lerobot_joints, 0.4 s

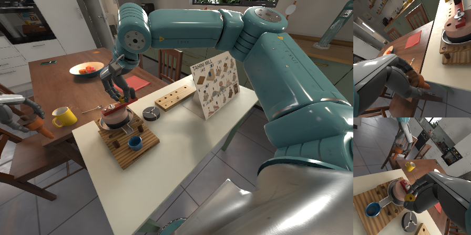R joints 122 37 -97 104 -94 63 -140, 544 -89 253, -1 0 -100, 86 52 -1, 22, tips 15 28 124, 22 64 125, 4 67 125. L joints 92 31 -62 65 76 -71 -6, 681 197 193, 0 0 -100, -82 57 0, 46, tips 15 -14 125, 21 -74 125, 4 -75 125. Torso joints 240. Base. Camera 161 -47 496, 57 -41 -71, -59 -81 0
{"right_j1.pos": 122.3, "right_j2.pos": 36.9, "right_j3.pos": -96.9, "right_j4.pos": 104.0, "right_j5.pos": -94.3, "right_j6.pos": 62.6, "right_j7.pos": -139.6, "right_grip.pos": 23, "right_thumb_x.pos": 14.9, "right_thumb_y.pos": 27.7, "right_thumb_z.pos": 123.7, "right_index_x.pos": 21.8, "right_index_y.pos": 63.6, "right_index_z.pos": 125.3, "right_middle_x.pos": 4.1, "right_middle_y.pos": 66.6, "right_middle_z.pos": 124.9, "left_j1.pos": 92.0, "left_j2.pos": 31.0, "left_j3.pos": -61.6, "left_j4.pos": 64.6, "left_j5.pos": 76.1, "left_j6.pos": -71.3, "left_j7.pos": -5.9, "left_grip.pos": 48, "left_thumb_x.pos": 15.5, "left_thumb_y.pos": -14.1, "left_thumb_z.pos": 124.6, "left_index_x.pos": 20.9, "left_index_y.pos": -74.3, "left_index_z.pos": 125.1, "left_middle_x.pos": 4.3, "left_middle_y.pos": -75.4, "left_middle_z.pos": 124.9, "t1.pos": 240.1, "forward.pos": 0.0, "left.pos": 0.0, "turn_left.pos": 0.0}

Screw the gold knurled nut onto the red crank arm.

{"right_j1.pos": 118.3, "right_j2.pos": 25.0, "right_j3.pos": -97.2, "right_j4.pos": 83.8, "right_j5.pos": -90.0, "right_j6.pos": 57.8, "right_j7.pos": -153.5, "right_grip.pos": 8, "right_thumb_x.pos": 15.9, "right_thumb_y.pos": 39.3, "right_thumb_z.pos": 120.8, "right_index_x.pos": 21.1, "right_index_y.pos": 55.8, "right_index_z.pos": 123.2, "right_middle_x.pos": 3.7, "right_middle_y.pos": 63.6, "right_middle_z.pos": 123.8, "left_j1.pos": 92.6, "left_j2.pos": 31.3, "left_j3.pos": -61.4, "left_j4.pos": 65.2, "left_j5.pos": 76.1, "left_j6.pos": -71.8, "left_j7.pos": -5.4, "left_grip.pos": 32, "left_thumb_x.pos": 16.9, "left_thumb_y.pos": -42.1, "left_thumb_z.pos": 118.6, "left_index_x.pos": 19.8, "left_index_y.pos": -57.2, "left_index_z.pos": 121.1, "left_middle_x.pos": 4.3, "left_middle_y.pos": -66.2, "left_middle_z.pos": 122.7, "t1.pos": 236.5, "forward.pos": 0.0, "left.pos": 0.0, "turn_left.pos": 0.0}
